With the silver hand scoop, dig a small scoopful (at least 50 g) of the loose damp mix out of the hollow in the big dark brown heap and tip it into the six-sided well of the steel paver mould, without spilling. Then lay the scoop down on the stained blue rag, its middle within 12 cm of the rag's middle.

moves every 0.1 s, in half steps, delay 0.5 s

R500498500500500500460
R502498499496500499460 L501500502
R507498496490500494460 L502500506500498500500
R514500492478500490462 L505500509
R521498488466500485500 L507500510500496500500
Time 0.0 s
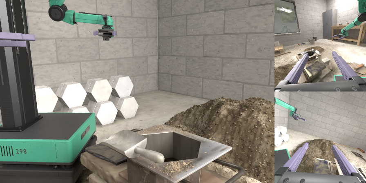C512 R420497434575507566566481427080e361442447 L461489546506507400400496494080e389455601

R530498481455498480500 L513500515500494500500
R537498475445496476500 L514500519502492499500
R542496473438494474500 L517500524502490499500
R544496471432492474500 L520500527502490499500
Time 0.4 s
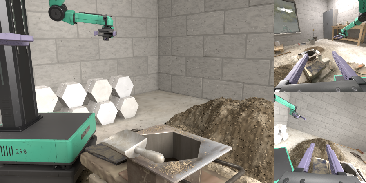C512 R422497433575508566565475429028e361442447 L461489546506507400400496493080e389455601

R544498471432490474500 L523500531502488499500
R546498470432488474500 L526502534502486501500
R546498470433484475500 L527502536501486502500
R544498471431482478500 L527502536502484499500
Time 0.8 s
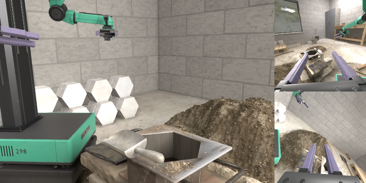C512 R429496428576520562560441446028e360443448 L464489550511508401401496488080e389455601

R544498471431478478500 L527502536502484499500
R543500469432476480500e511498487 L527502536502486499500
R543500469435474483500 L527500538502486499500
R543500469435472483500 L527500538502484501500
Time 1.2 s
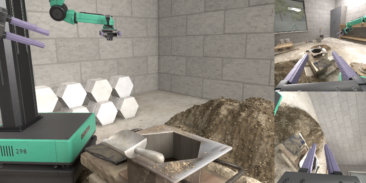C512 R439496422576535555548413490028e361444449 L469489557520510403402496479080e389454602

R543500469434470486500 L527502536502484501500
R541502470434468488500 L525502537502486499500
R541502470437464489500 L526502538502486499500
R541502470437462491500 L527500538502484499500
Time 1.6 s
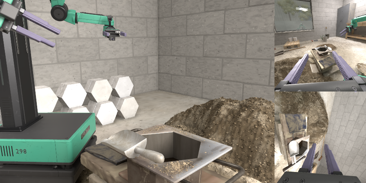C512 R448496415574549546530415543028e364444447 L475490565531511406405497468080e390454603

R541502470438460493500 L527500536502484501500
R541502470438460495500 L527502538502486501500
R541504470441458496500 L526502538502486499500
R541504470441456498500 L526502538502484499500
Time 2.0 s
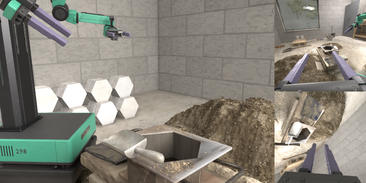C512 R458497408569562536506445583028e368444443 L481490573541512410409497458080e391454604

R541504468444454499500 L526500538502484499500
R541504468445452503500 L526500538502486499500
R541506468445450505500 L525502537504486499500
R541506468446448507500 L526502538504484501500
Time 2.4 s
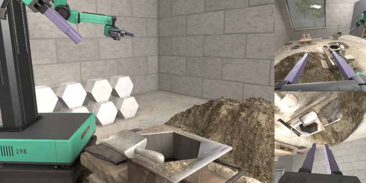C512 R468497401563573525475489596028e374442437 L487491581551514415415497448080e393454604

R539504468448448508500 L525500537502486501500
R539504468451448510500 L522500533502488499500
R539506470454446513500 L519500530502488499500
R537506471456446515500 L515500525500488500500
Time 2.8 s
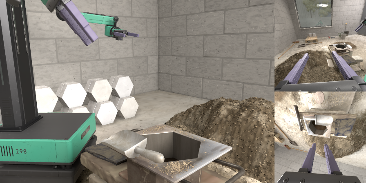C512 R477499394555582514442526577028e383438430 L493491590560515422421498439080e395454605

R534504474462452513500 L512500521500492500500
R527502480470460513500 L509500518502494499500
R519502486478472510500 L508500512502494499500
R512502492485482506500 L504500507
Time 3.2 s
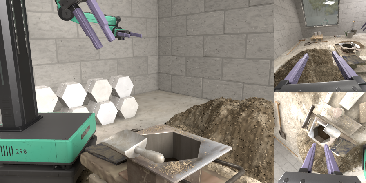C512 R486501387545589502416542533028e395433425 L499492597568517428427500431080e398454606

R507500496492490502500 L501498504
R502498499496496501500
R500498500
hold
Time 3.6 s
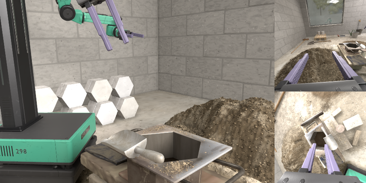C512 R493502381537593492407536491028e409431426 L502492601572517433432500427080e399454606

hold
hold
hold
R497496503 L498498501
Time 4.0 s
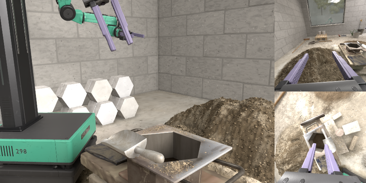C512 R495502380535593489407533483028e413431427 L502492602573517433432500426080e399454606

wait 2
L498498501
hold
R498498501
L498498501
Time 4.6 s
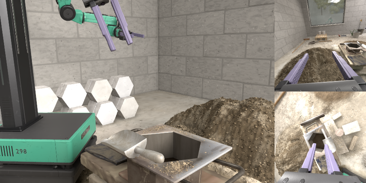C512 R494502381535593489407533483028e412431427 L502492602573517433432500426080e399454606

hold
Re499506498 Le496508501
hold
Re497508497 Le494512502
R498496501e496510495 Le492514502
Re496514495 Le492518502
Re496512495 Le492518502
Re496514495 Le490520503
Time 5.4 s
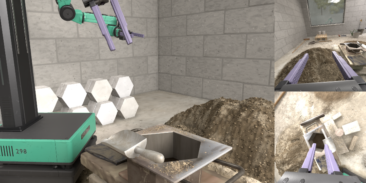C512 R494502380535593489407533483028e412431427 L502492602573517433432500426080e399454606

Re496516493 Le491522505
Re496516493 Le491522505
Re496518493 L498496501e491524505
Re496520493 Le491526505
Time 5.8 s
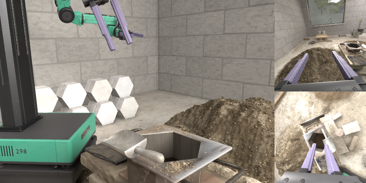C512 R494502380535593489407533483028e411434426 L502492602573518433432500426080e397457606

Re496522493 Le491528507
Re496524493 Le491530507
Re498524492 Le491532507
R500496500e498524492 Le492532509
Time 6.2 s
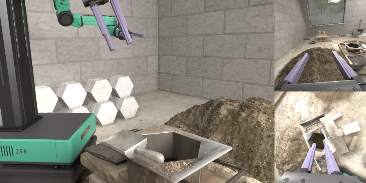C512 R494502380535593489407533483028e409437424 L502492602573518433432500426080e395462607

Re498526494 Le492532509
Re498526494 Le494534508
Re498526494 Le494534508
Re500528494 Le496534509
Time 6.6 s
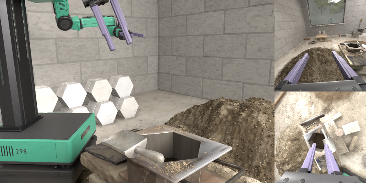C512 R494502381535593489407533483028e408442423 L502492602573518434432500426080e393468609

Re501528496 Le496534509
Re503528495 Le496534509
Re503528497 Le498534509
Re503528497 L501498502e500534508
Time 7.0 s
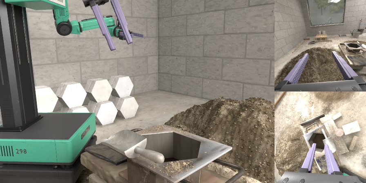C512 R494502380535593489407534483028e407447421 L502492602573518433432500426080e391475610

Re505528496 Le501532510
Re506528498 Le499532511
Re506530498 L498498501e500532508
Re508528498 Le500532508
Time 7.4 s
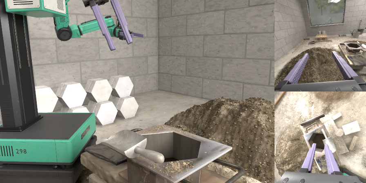C512 R494502380535593489407533483028e407453420 L502492602573518433432500426080e390482612

Re508528500 Le503532510
Re510530499 Le503532510
Re511530501 Le503532512
Re513530501 Le505532511
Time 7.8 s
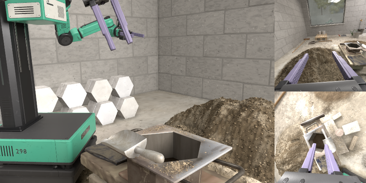C512 R494502380535593489407533483028e407460419 L502492602573518433432500426080e390490615

Re513530501 Le505532511
Re515530502 Le507532510
Re515530502 Le507532510
Re515530502 Le508530512
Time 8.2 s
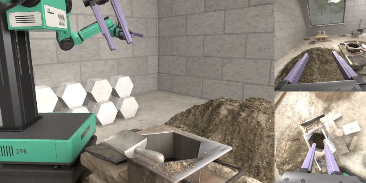C512 R494501380535593489407533483028e409466419 L502491602573518433432500426080e390497617

Re518530503 Le508530512
Re518528503 Le510530512
Re518526505 Le510530512
Re520526505 Le510530512
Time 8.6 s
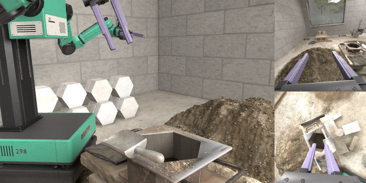C512 R494501380535593489407533483028e411473419 L502492602573518433432500426080e391504619

Re521526507 Le510530512
Re521524507 Le512528513
R498500501e521522507 Le512526513
Re519518507 L498500501e510522512
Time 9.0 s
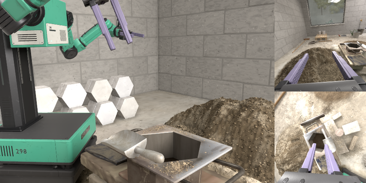C512 R494501380536593489407534483028e415479419 L502492602573518433432500426080e393510622

Re516514506 Le509520508
Re514510506 Le509516508
Re512510505 Le509514508
Re512508505 L500500500e506514507
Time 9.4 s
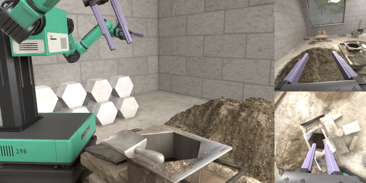C512 R494501380536593490407534483028e419484420 L502492602573518433432500426080e395516625

Re510506506 Le506512507
hold
Re507506504 Le504508505
hold
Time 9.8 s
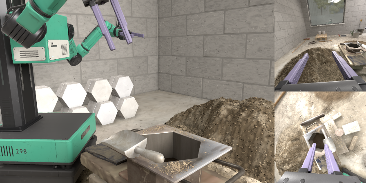C512 R494502380535593490407533483028e423488422 L502492602573518433432500426080e397521627

Re505504505 Le503508503
hold
L498500501
hold
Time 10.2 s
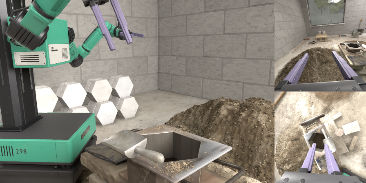C512 R494502380535593489407533483028e425489423 L502492602573518433432500426080e398523628

hold
R500514500500496500500
R504532499498490501500
R507558496494484502500
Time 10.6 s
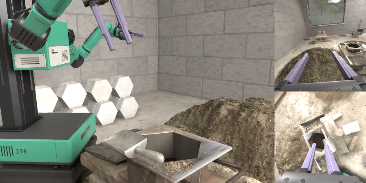C512 R494502380535593489407533483028e426490423 L502492602573517433432500426080e399524629

R509578495490476503500
R509592495488472503500
R511598495488470503500
R513600494490470503500
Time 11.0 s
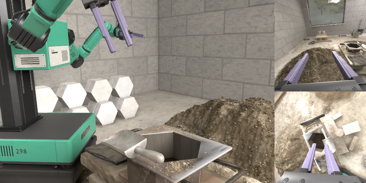C512 R495504380535593490408533481028e425491423 L502492602573517433432500426080e399524629

R513598494490472503500
R511596495490472501500
R513592494490474501500
R515582494492482502500
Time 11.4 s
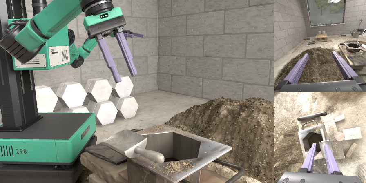C512 R497522379535593489412529462028e420498421 L502492602573517433432500426080e399524629

R516572498496490501500
R516558498
R514548498
R513536501
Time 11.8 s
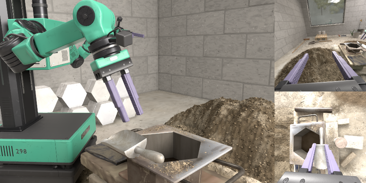C512 R500544378535593490422523442028e417505421 L502492602573517433432500426080e399524629

R507528502
R502516501
R501508502
hold
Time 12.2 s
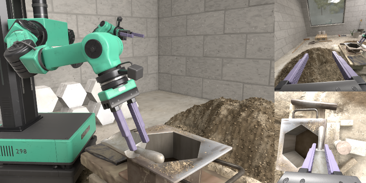C512 R503559377535593491426521436028e420509424 L502492602573517433432500426080e399524629

hold
hold
R498498501500500500472
hold
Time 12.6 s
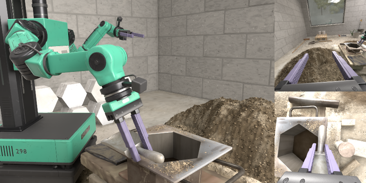C512 R505565377535593490426521436028e423511426 L502492602573517433432500426080e399524629

hold
hold
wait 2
R498490501500502500500
R496480501500506500500
